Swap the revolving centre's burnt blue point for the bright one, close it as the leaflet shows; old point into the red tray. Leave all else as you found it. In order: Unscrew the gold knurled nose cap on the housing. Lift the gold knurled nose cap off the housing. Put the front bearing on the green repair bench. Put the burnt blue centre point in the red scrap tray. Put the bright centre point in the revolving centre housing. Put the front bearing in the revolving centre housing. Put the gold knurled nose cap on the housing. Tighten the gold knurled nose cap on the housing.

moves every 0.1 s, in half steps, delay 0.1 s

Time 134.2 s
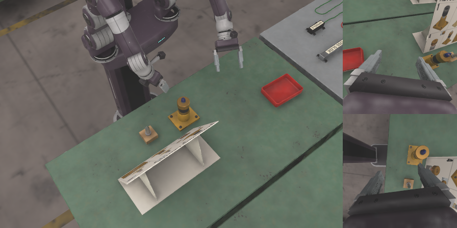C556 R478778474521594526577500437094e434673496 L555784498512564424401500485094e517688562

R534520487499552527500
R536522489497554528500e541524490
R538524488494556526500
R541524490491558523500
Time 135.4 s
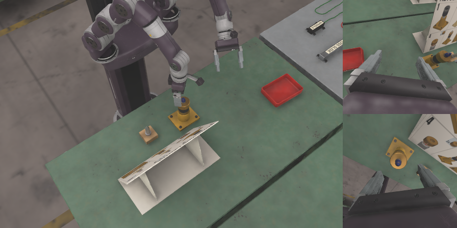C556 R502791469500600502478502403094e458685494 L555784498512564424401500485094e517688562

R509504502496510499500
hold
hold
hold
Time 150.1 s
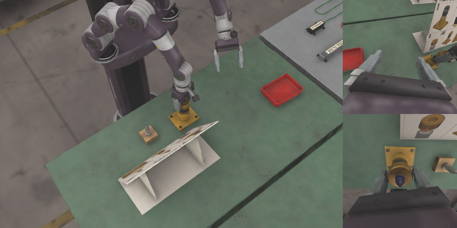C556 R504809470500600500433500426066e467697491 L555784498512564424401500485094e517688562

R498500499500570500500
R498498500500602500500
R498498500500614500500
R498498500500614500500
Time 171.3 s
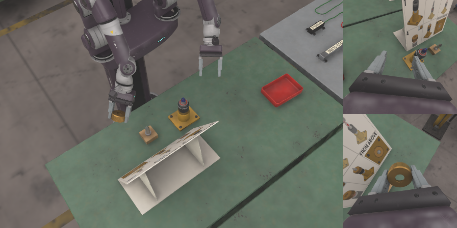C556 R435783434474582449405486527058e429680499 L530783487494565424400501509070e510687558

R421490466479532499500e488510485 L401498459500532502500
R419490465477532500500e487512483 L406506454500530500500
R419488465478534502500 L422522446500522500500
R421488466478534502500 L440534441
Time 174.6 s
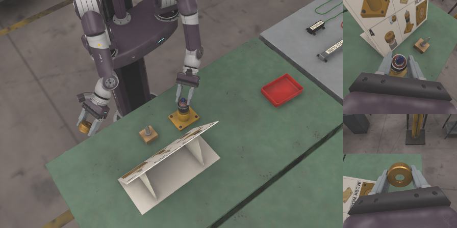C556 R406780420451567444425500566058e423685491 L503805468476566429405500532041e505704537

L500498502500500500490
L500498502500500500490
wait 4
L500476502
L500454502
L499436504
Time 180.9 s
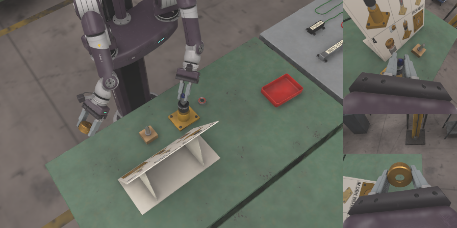C556 R406780420451567444425500566058e423685491 L502795467475563427405500532019e504699541

L570472525500482502500
L595496534502476501500
L606512537502474500500
L614520541502472500500
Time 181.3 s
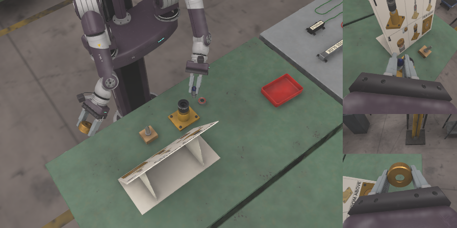C556 R406780420451567444425500566058e423685491 L517791472484564425402499520019e507694547

L614520543504472499500
L614518543504472499500
L612520542504472499500
L612520542504472499500
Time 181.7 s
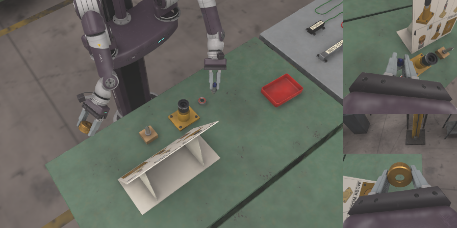C556 R406780420451567444425500566058e423685491 L541795481498566425400498501019e516697550

L612520544504472499500
L614520543502470500500
L612520544502470500500
L612520544504470499500
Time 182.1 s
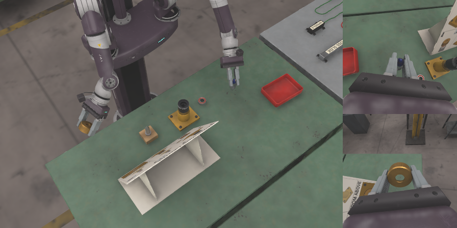C556 R406780420451567444425500566058e423685491 L564800489513568427402498481019e526701552

L612518544504472499500
L612518544504472499500
L613518546504470499500
L613518546504470499500
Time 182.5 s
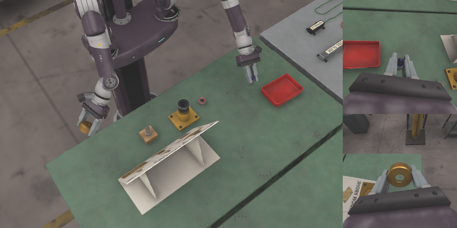C556 R406780420451567444425500566058e423685491 L587805497526570433407498462019e536707555

L611518546502472500500
L608518545502472500500
L606516543504472499500
L587512536503476497500
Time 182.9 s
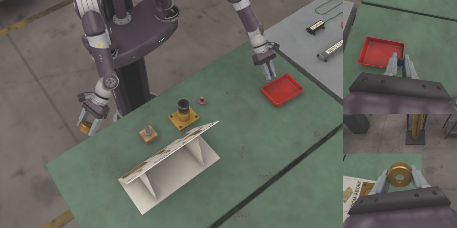C556 R406780420451567444425500566058e423685491 L609810506537571441416498445019e546714558

L565508529501482498500
L535500516
L512496507
hold
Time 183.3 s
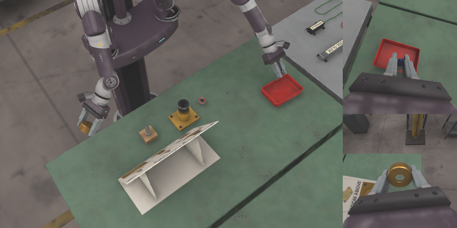C556 R406780420451567444425500566058e423685491 L621813511543572446422499437019e551720559

hold
hold
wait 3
L496496499
hold
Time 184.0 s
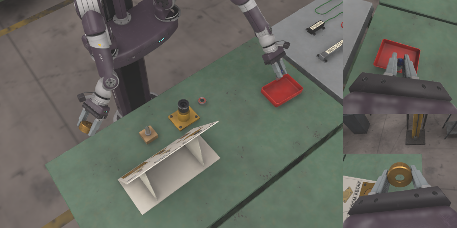C556 R406780420451567444425500566058e423685491 L621813511544572446422500437019e551720559

hold
hold
L498514500500498500508
L498532500
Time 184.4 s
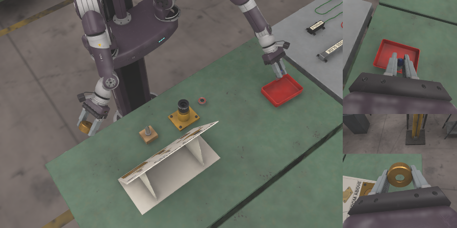C556 R406780420451567444425500566058e423685491 L621813510544572446422500437019e551720559

L498542499500500500500
L498544499
L499542496
L502538493
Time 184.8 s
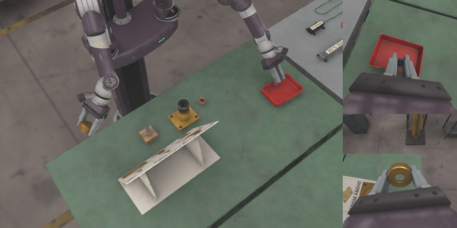C556 R406780420451567444425500566058e423685491 L621822510543572446422500437019e552727558

L509528485
L515520480
L517524477
L517530477
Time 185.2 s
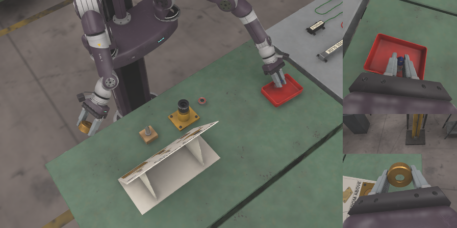C556 R406780420451567444425500566058e423685491 L623827506544572446422500437019e554734556

L514534482500500500500
L511532487500500500525
L505516495
L500504500
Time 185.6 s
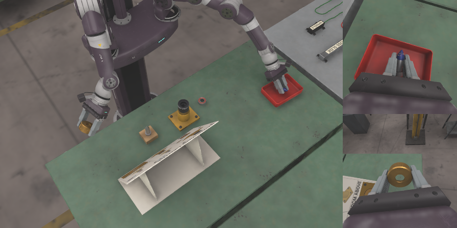C556 R406780420451567444425500566058e423685491 L626834502543572446422500437037e556742553

hold
hold
hold
L495476503
L491448506
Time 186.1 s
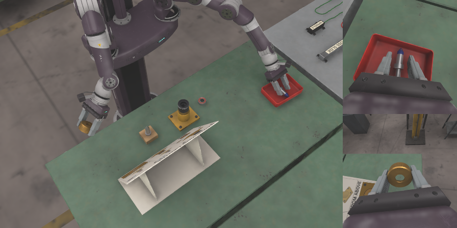C556 R406780420451567444425500566058e423685491 L627834502544572446422500437044e556743553

L484416508
L469402508500502500522
L442412492500510500500
L415432476498518500500
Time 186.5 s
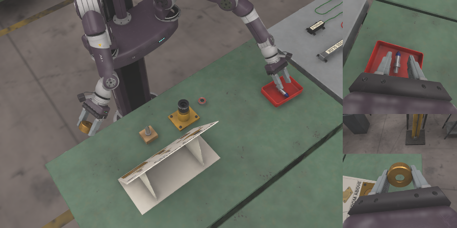C556 R406780420451567444425500566058e423685491 L624820503544572446422500437055e553728554

L396458463498524500500
L390474458498524500500
L388480456498526500500e459462484
L386480457496526501500e459464484
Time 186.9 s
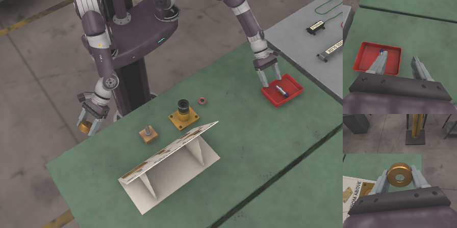C556 R406780420451567444425500566058e423685491 L604810497537571440414500448066e543716553

L386480457497526503500e456468482
L384482457497526503500e452474483
L386480457498524500500e452474483
L386480457498524500500e454476481
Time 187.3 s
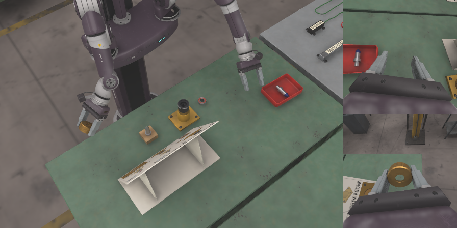C556 R406780420451567444425500566058e423685491 L582806488525570433407499464066e534709550

L384480457498526500500e454478483
L384482459496526501500e454480483
L386480459497526503500
L386478459497526503500
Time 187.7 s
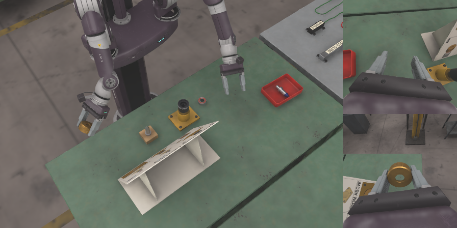C556 R406780420451567444425500566058e423685491 L559802479514569429402499480066e524704547

L386480459496526501500
L384480459496526501500
L384480459498526500500
L385482461498526500500
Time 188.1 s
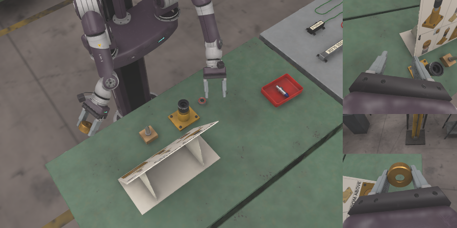C556 R406780420451567444425500566058e424685491 L536798470501567426400499497066e514700543

L385486461496526501500
L385492461496526501500
L385500461496526501500
L387508461496526501500
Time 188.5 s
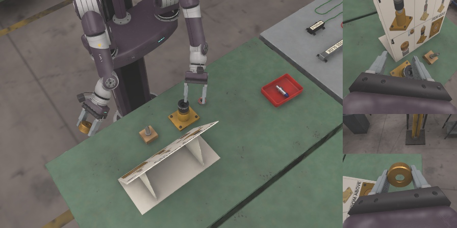C556 R406780420451567444425500566058e424685491 L512796461489566426401499514066e504699540

L387518463496524501500
L390526464498524500500
L392532466498526500500
L392536466496526501500
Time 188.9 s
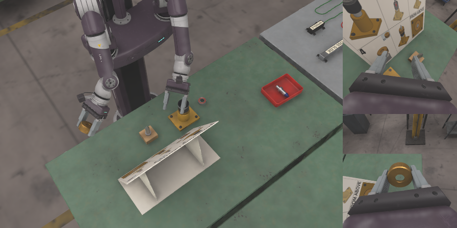C556 R406780420451567444425500566058e424685491 L490800453476565428405500531066e496704533

L395538467496524501500
L398538470496524501500
L415532476496520501500
L438522483498514500500
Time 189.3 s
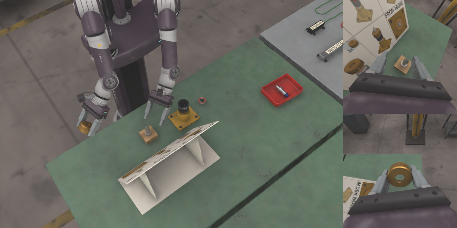C556 R406780420451567444425500566058e424685491 L468808445464564432412500547066e488714524

L466510494498508500500
hold
L499498504
hold
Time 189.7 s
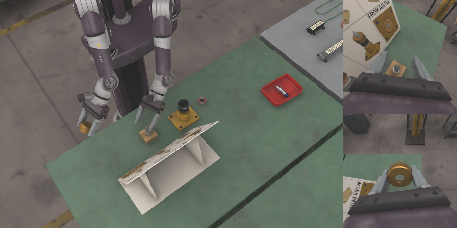C556 R406780420451567444425500566058e424684491 L460811443460563434415501553066e485718521

hold
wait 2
L501498504
L503498503
hold
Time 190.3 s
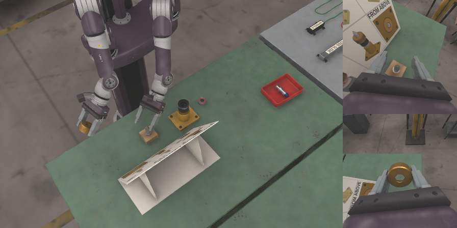C556 R406780420451567444425500566058e424684491 L460811443459563434415501553066e485718521

hold
hold
L501514506500500500476
L504532507500500502500
L504544507
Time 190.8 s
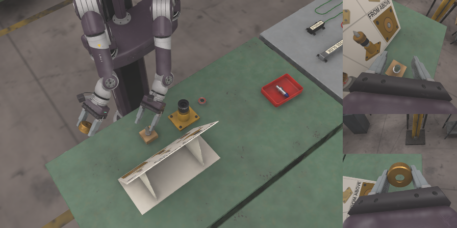C556 R406780420451567444425500566058e424684491 L460812443459563434415501553065e485719521

L503544505
L501542506
L501536504
L501522504
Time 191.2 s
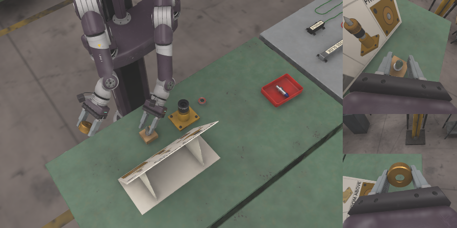C556 R406780420451567444425500566058e424684491 L461822443459563434415500553042e485726519

hold
hold
L499496502500500500460
L499498502500500500460
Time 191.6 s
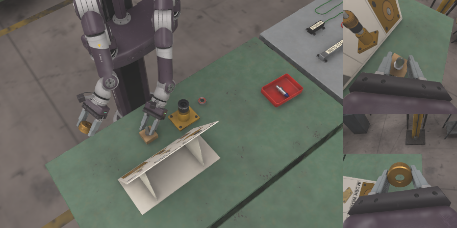C556 R406780420451567444425500566058e424684491 L461825443459563434415500553042e485729518

L500498502500500500463
hold
hold
hold
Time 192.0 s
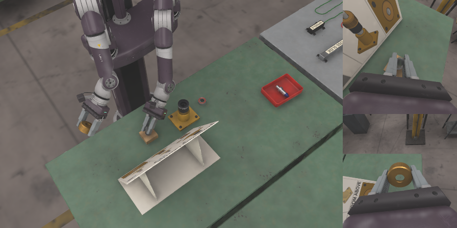C556 R406780420451567444425500566058e424684491 L461825443459563434415499553019e485729518

L501476504
L501450504
L503428505
L506420507
L516418513
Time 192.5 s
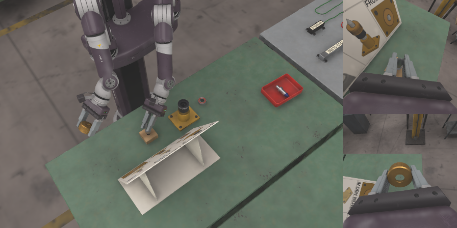C556 R406780420451567444425500566058e424684491 L461817444459563434415500553019e485722520

L527420518500496500500
L549422529498488500500
L570426540498480500500
L583436549500478500500
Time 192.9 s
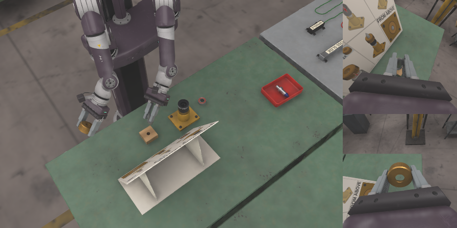C556 R406780420451567444425500566058e424684491 L467801447462563432413500549019e488708528

L589446552500478500500
L594460554500482500500
L597472556500486498500
L592488555
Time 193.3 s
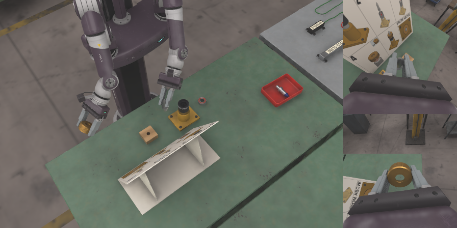C556 R406780420451567444425500566058e424685491 L485790457472563427407500536019e494697539

L581506552
L554522536
L527530518
L510522508500498500500
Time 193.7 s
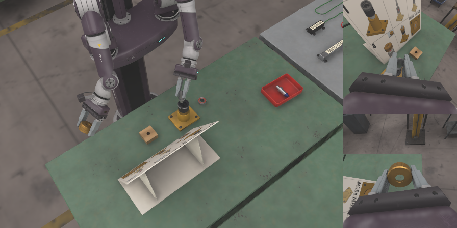C556 R406780420451567444425500566058e423685491 L501791467474563426406500533019e502696544

hold
hold
hold
hold
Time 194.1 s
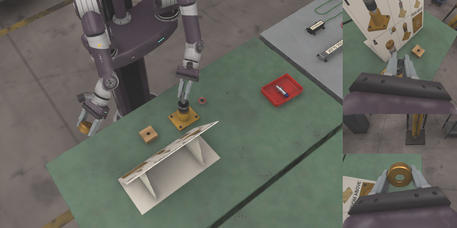C556 R406780420451567444425500566058e423685491 L502794467475563426405500532019e503698543

hold
hold
L499502502
L499506502
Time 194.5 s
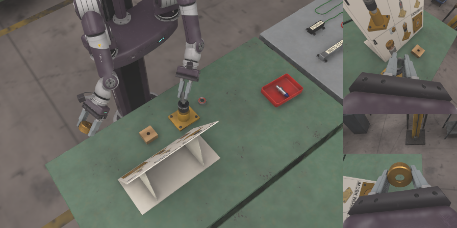C556 R406780420451567444425500566058e424685491 L502794467475563426405500532019e503698543

L500510502
L500510502
L500508502
L499508504
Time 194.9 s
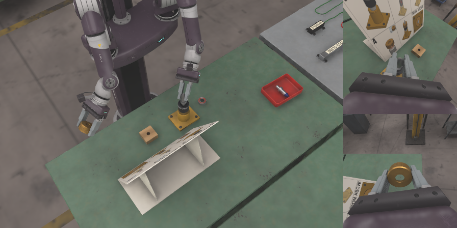C556 R406780420451567444425500566058e424685491 L502796467475563426405500532019e503700542

L499510504
L499510504
L500508502
L500508502
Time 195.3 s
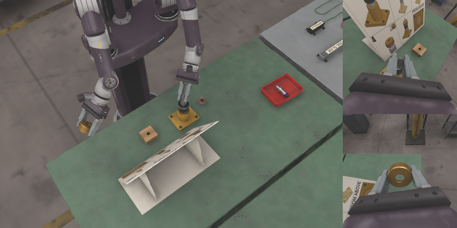C556 R406780420451567444425500566058e423685491 L502799467475563426405500532019e504701541

L500508502
L501510504
L500510502
L500510502
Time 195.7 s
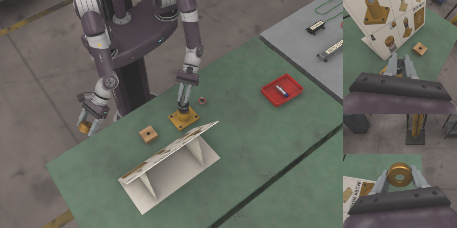C556 R406780420451567444425500566058e424685491 L502801467475563426405500532019e504703540

L500510502
L500508502
Re500500502 L500508502e505506488
L500508502
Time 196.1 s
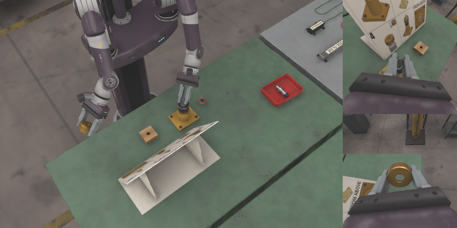C556 R406780420451567444425500566058e424685491 L502804467475563426405500532019e505705539

hold
hold
L500498502
hold
hold
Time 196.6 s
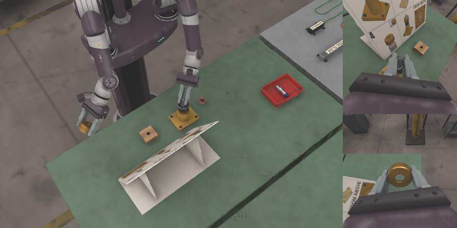C556 R406780420451567444425500566058e423685491 L502804467475563426405500532019e505705538

hold
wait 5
L500498502500500500527
hold
hold
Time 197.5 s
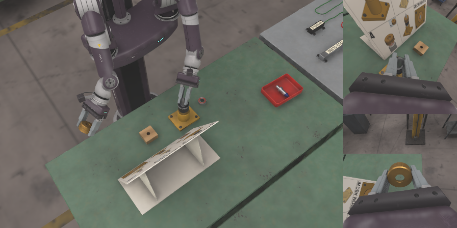C556 R406780420451567444425500566058e423685491 L502804467475563426405500532024e505705538

L499498504
L502494514
L508488531
L519480549500500500520
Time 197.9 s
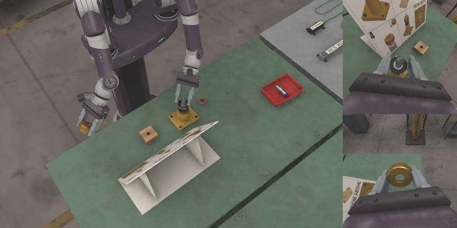C556 R406780420451567444425500566058e423685491 L502804468475563426405500532046e505705538

L528476561
L543484565502494500500
L564500564504482499500
L579522560504474499500
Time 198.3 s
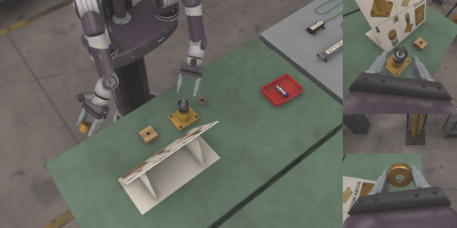C556 R406780420451567444425500566058e423685491 L508800479476563426405500531066e508700546

L582544555506472499500
L567570543506478499500
L542592526504488499500
L518592514
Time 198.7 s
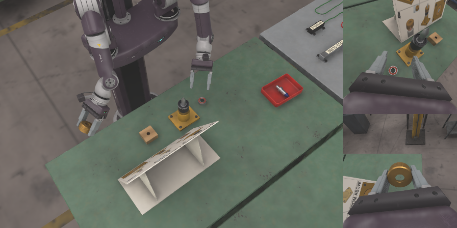C556 R406780420451567444425500566058e423685491 L523808489489565425401500514066e516705549

L506576507
L501548504500498498500
L499520504
hold
